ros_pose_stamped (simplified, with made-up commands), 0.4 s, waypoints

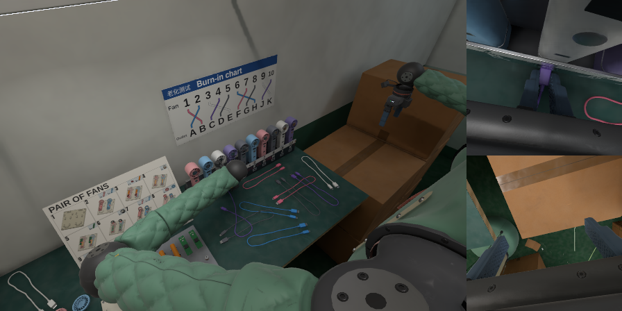R 463 -700 245, 0 0 -100, 0 -100 0, 110. L 740 35 37, 47 0 -88, -1 -100 0, 15. Base. Camera 122 372 842, 64 -40 -66, -57 -82 -5
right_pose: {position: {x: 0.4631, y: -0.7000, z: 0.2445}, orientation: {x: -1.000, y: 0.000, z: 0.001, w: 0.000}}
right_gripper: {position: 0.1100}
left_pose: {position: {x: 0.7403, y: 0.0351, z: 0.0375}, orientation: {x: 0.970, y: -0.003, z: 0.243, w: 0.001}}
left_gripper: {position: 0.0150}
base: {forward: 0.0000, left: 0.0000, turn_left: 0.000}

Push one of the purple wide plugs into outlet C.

right_pose: {position: {x: 0.4622, y: -0.7000, z: 0.2448}, orientation: {x: -1.000, y: 0.000, z: 0.001, w: 0.000}}
left_pose: {position: {x: 0.7391, y: 0.0342, z: 0.0380}, orientation: {x: 0.970, y: -0.008, z: 0.243, w: 0.002}}
left_gripper: {position: 0.0300}
base: {forward: -0.0002, left: 0.0000, turn_left: 0.000}
